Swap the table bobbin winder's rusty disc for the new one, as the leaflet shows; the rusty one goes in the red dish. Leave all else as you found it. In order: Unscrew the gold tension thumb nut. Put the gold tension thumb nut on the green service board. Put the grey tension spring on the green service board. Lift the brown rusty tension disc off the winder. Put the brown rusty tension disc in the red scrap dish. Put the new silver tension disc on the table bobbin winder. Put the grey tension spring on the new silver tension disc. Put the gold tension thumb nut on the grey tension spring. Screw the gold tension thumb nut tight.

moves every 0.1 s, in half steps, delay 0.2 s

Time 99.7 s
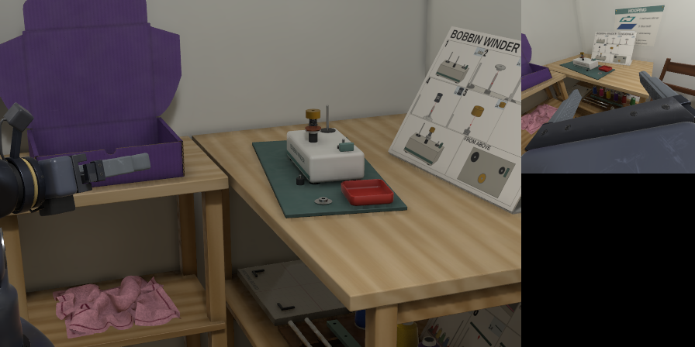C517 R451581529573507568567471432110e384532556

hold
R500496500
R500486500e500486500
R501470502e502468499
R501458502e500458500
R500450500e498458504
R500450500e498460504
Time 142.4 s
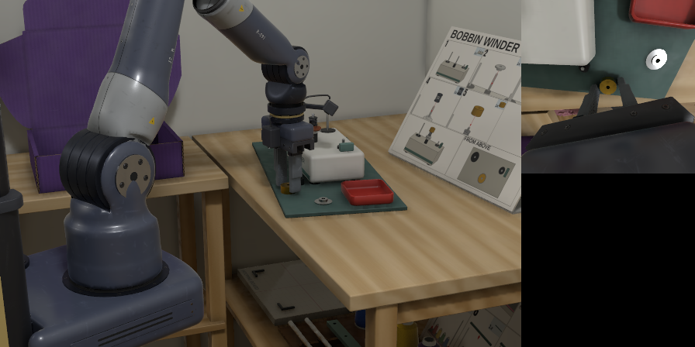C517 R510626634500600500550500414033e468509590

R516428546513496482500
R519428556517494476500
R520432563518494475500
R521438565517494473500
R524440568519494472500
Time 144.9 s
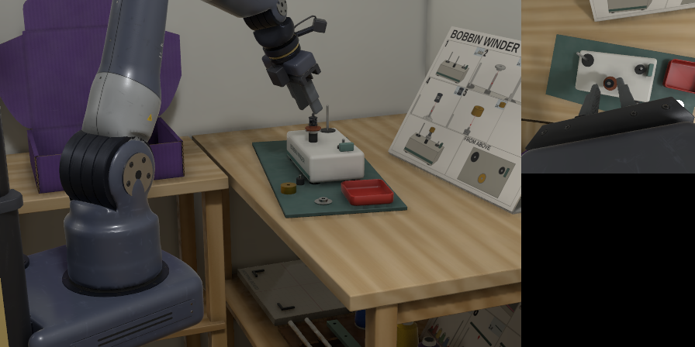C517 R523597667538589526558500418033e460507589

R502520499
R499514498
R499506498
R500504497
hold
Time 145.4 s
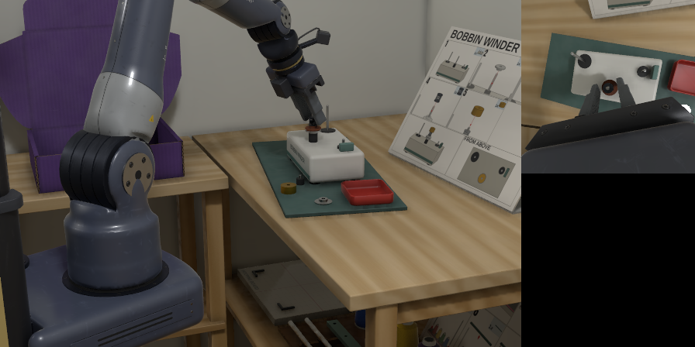C517 R525603668538589527558500418033e462508592

R499500498500500500467
R499498498
hold
hold
hold
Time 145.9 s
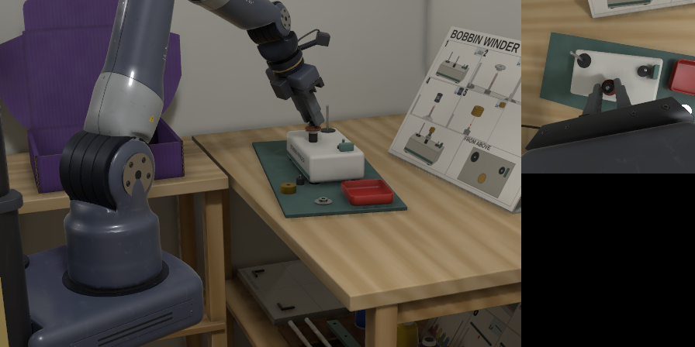C517 R525604668538589526558500418024e462508592

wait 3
R500486497
R500472497
R499462498
R495460497
R475474482500498500500
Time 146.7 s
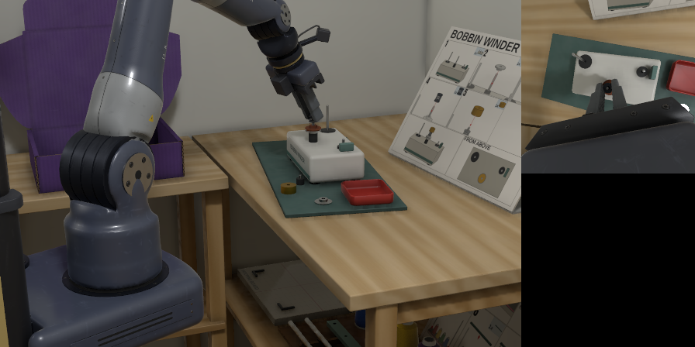C517 R525601668538589526558500418016e462508591

R451496465
R441528458500496500500
R443556461
R457578468501496502500
R468588477501494502500
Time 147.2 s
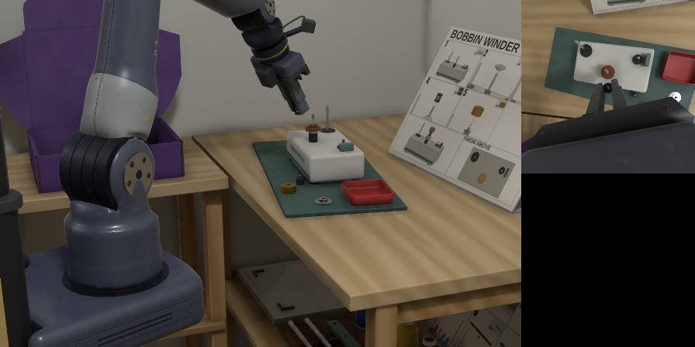C517 R518597663538589527559500419016e456504584

R482582487
R491566495500498500500
R498542497
R499524496
R500510497
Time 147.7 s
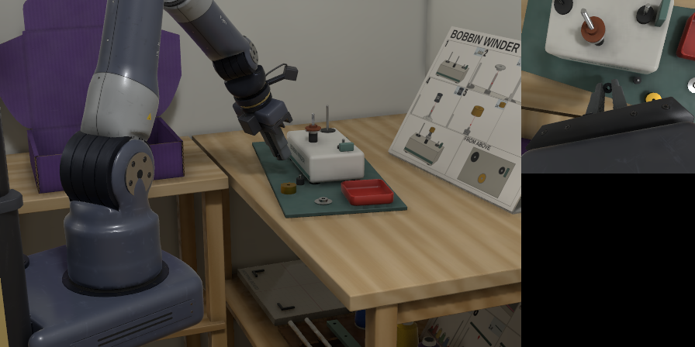C517 R508619657536589529562500422016e458506589

R502506499
hold
hold
hold
R499498498
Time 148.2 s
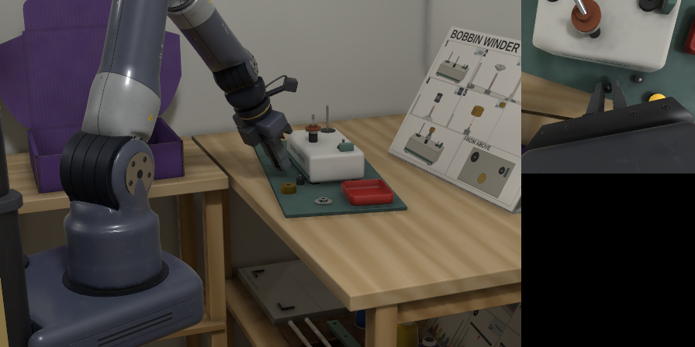C517 R508623657536589529562500422016e459508592

hold
R499502498
R500506500
R500508500
R502508499
R500510497
R500510497
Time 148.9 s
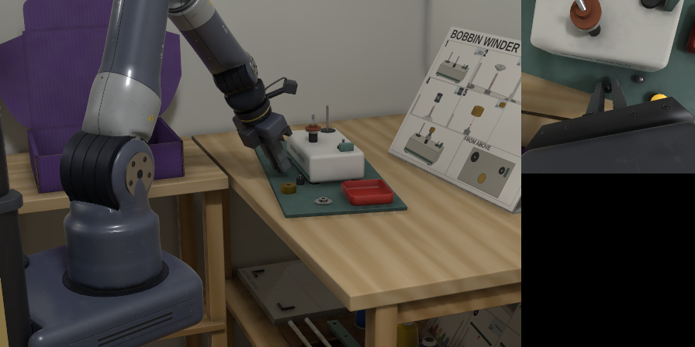C517 R508625657536589529562500422016e459508593

R499508498
R499508498
R499506498
R502504499
R502498499
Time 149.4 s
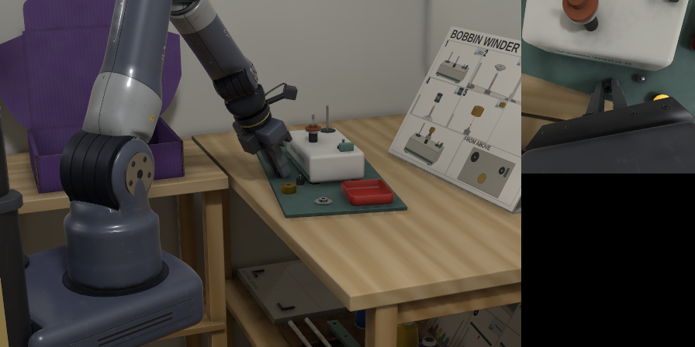C517 R508627657536589529562500422016e460509594

hold
hold
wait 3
R499500498500500500517
hold
R500498497
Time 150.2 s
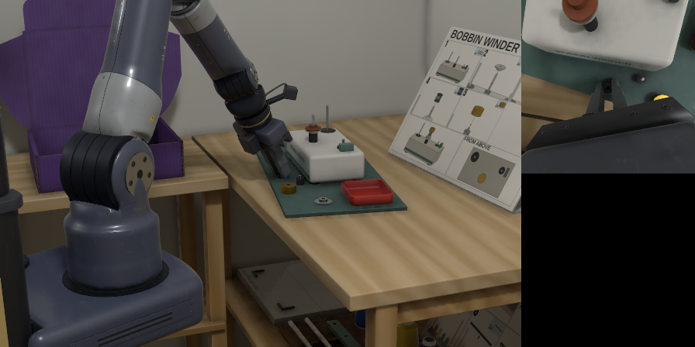C517 R508627657536589529562500422016e461509594

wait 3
R500498500
hold
hold
R499484498500500500505
R500464497
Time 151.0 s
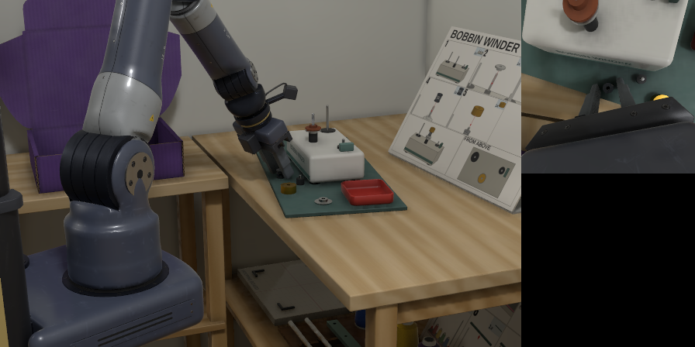C517 R508627657536589529562500422033e460509594

R502440499
R506420501500502500500
R513406507500504500500
R524402514500504500500
R538410526500504500500
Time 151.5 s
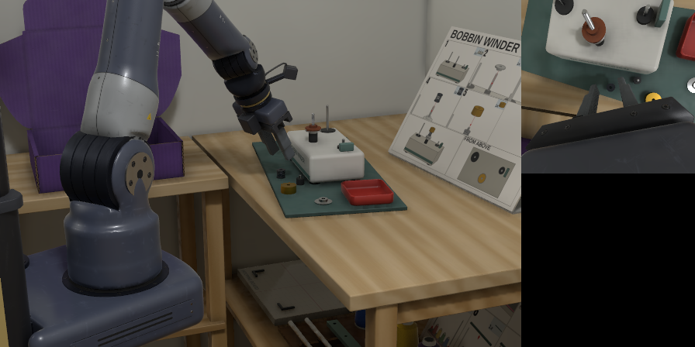C517 R509615657536589528562500421038e456505587

R553428534500504500500
R560460539500504500500
R557492536502504499500
R537510524
R515514509
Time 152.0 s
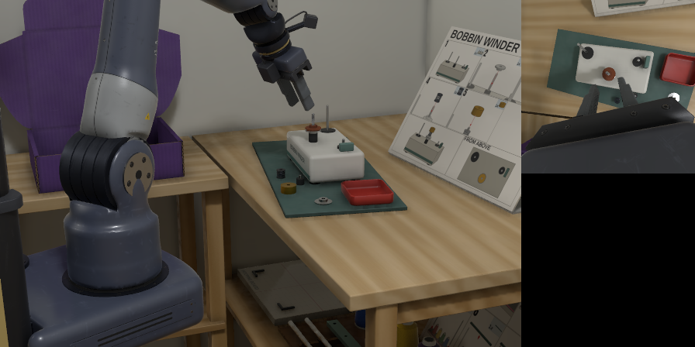C517 R520595665537589527559500419038e457505585

R503510500
R500506497
hold
hold
hold
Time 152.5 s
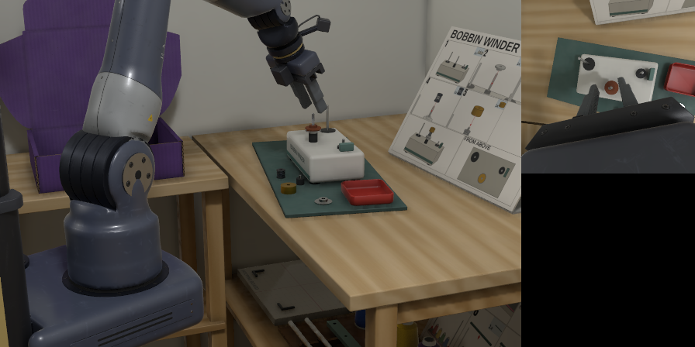C517 R525597668538588527558500418038e461507590

R499506498
R499512498
R500522497
R500526497
R500528497
R499526498
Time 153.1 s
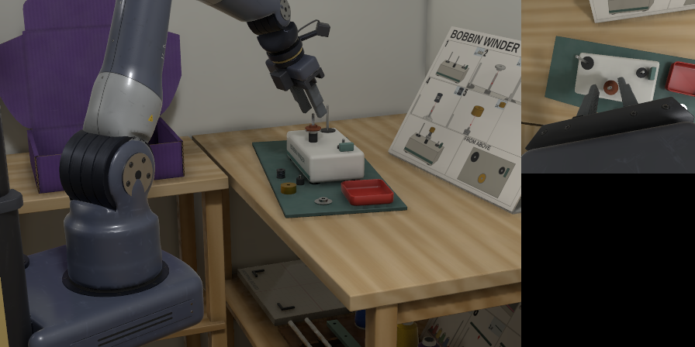C517 R525600668538588527558500418038e461508591

R500520497
R502512499
R500506497
R499502498
hold
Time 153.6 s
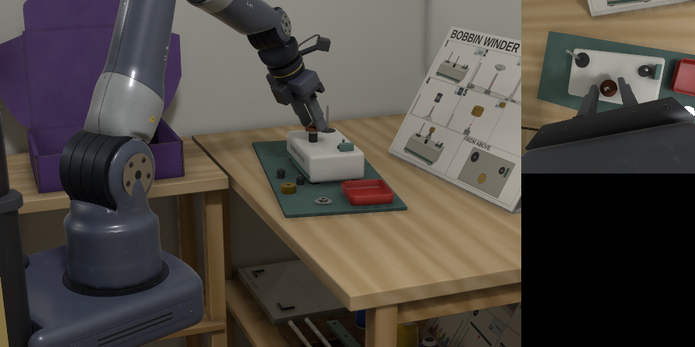C517 R525606668538588527558500418038e463509593

hold
R500500497500500500462
hold
hold
hold
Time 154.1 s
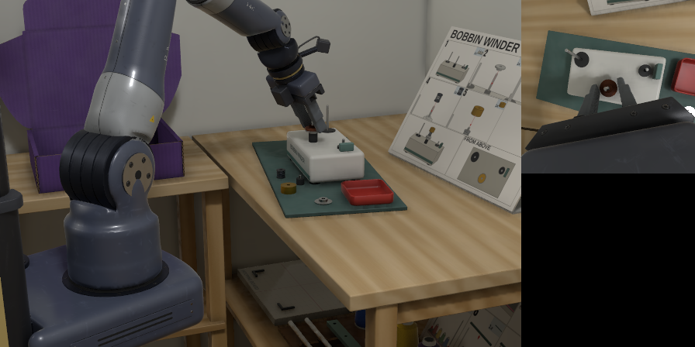C517 R525607668538588527558500418031e463509593

R500498500500500500509
hold
hold
hold
R500498497
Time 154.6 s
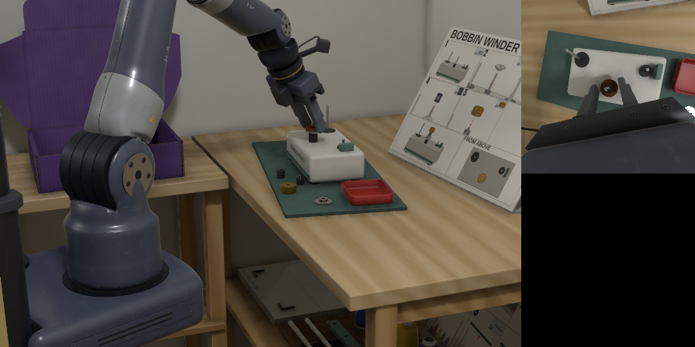C517 R525607668538588527558500418038e463509593

R500494497
R500488497
R502488499
hold
hold
R499498498500500500462
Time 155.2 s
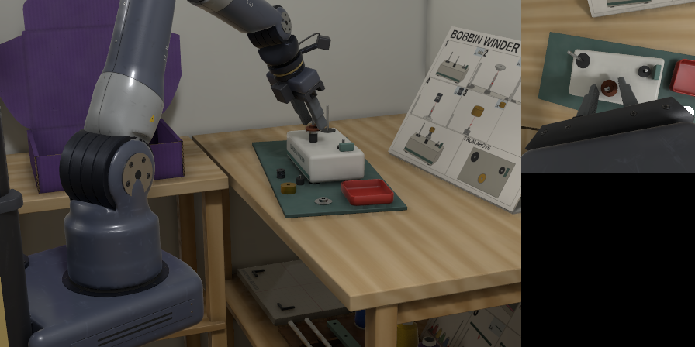C517 R525606668538588527558500418038e463509593

hold
hold
hold
hold
hold
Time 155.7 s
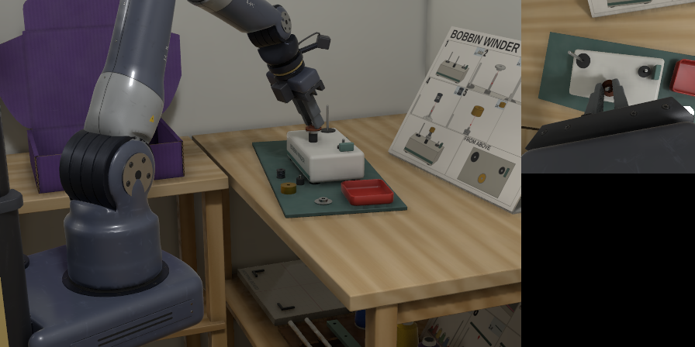C517 R525605668538589527558500418015e463509593

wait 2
R500488497
R500476497
R500468497
R499466498
R499466498
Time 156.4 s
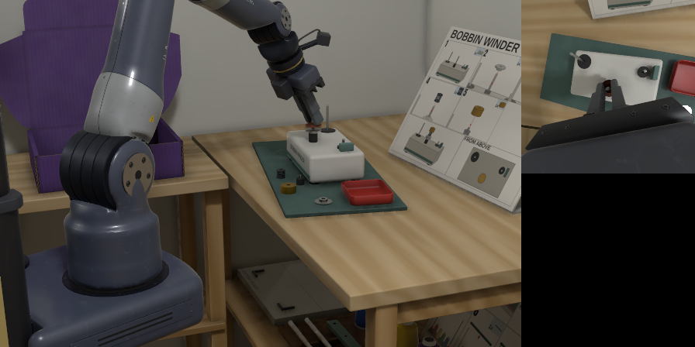C517 R525603668538588527558500418014e462508592

R499464496
R497468477
R492472458
R490482452
R492494458
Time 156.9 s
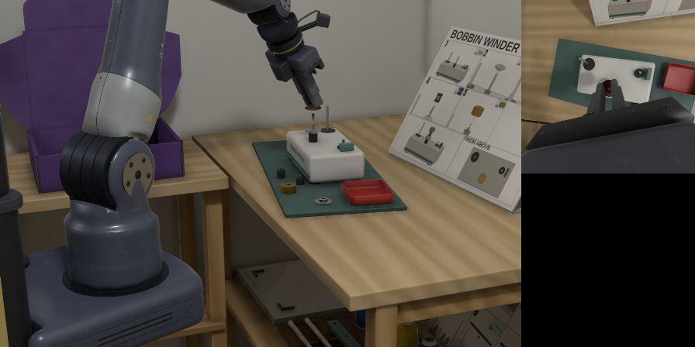C517 R525594666538589527558500418014e459506587

R495498471
R496500483
R498500491
hold
hold
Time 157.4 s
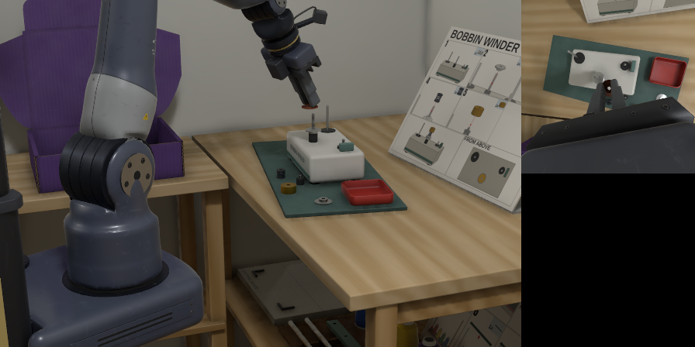C517 R523592657538588527558500418014e455503580

hold
hold
hold
R500500500
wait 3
R512502486500502500500
R523508468500506500500
R540524448500512500500
R552540433500520500500
